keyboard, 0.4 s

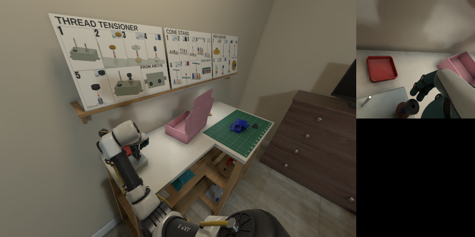R -168 492 477, 0 100 0, 4 0 100, 41, tips 15 18 124, 24 75 126, 6 73 125, -10 40 66, -22 39 60. Base. Head -48 28. Camera 601, 3 52 85, 100 -7 0

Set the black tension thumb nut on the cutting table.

> x9 thumb 0 5 0 index 0 -5 0 middle 0 -4 0
